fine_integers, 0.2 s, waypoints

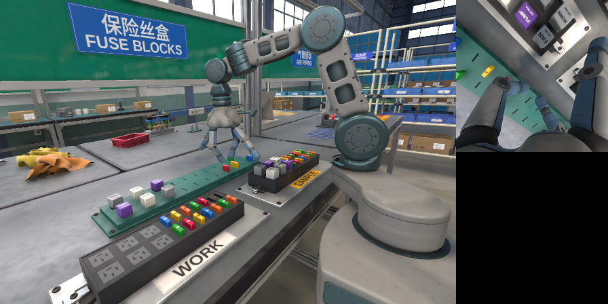R 520 -13 109, -6 1 -100, 5 100 1, 24, tips 0 -21 157, 124 0 138, 0 22 158, -124 0 138. Base. Camera 69 504 326, 62 -73 -29, -77 -64 -4
52032,-1290,10854,-842,-30832,-104,2435,0,-2113,15703,12384,0,13832,0,2222,15786,-12413,0,13803,0,0,0

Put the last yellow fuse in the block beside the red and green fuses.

54575,-6315,10692,-848,-30704,-56,2395,0,-2108,15705,12350,0,13876,0,2237,15787,-12376,0,13845,-1,0,-3
